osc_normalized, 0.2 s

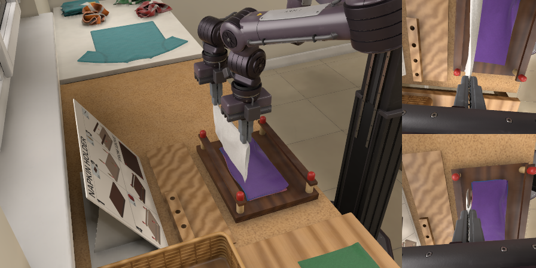R 438 -60 226, 0 0 -100, -100 -3 0, 2. L 432 145 229, 0 0 -100, -100 -3 0, 2. Base. Camera 746 879 814, -21 -79 -58, -95 30 -5

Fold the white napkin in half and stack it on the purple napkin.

[0.010, 0.001, -0.053, 0.000, 0.000, 0.000, 1.00, 0.011, 0.000, -0.055, 0.000, 0.000, 0.000, 1.00, 0.000, 0.000, 0.000]
